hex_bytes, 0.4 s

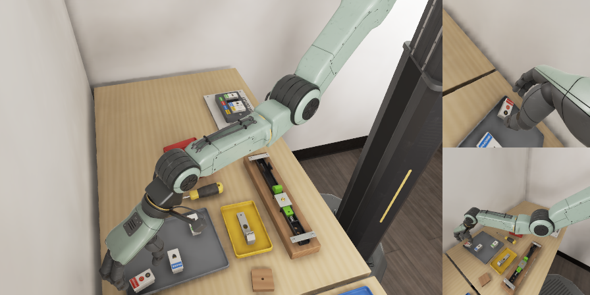R -173 701 358, -2 100 -1, -82 -2 -57, 62, tips 19 16 149, 31 97 150, 9 97 150, -13 48 80. Base. Camera 776, 1 68 74, 100 -1 0

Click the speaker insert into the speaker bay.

80680581C80080080075B800800800800800800800800800800800800800800800
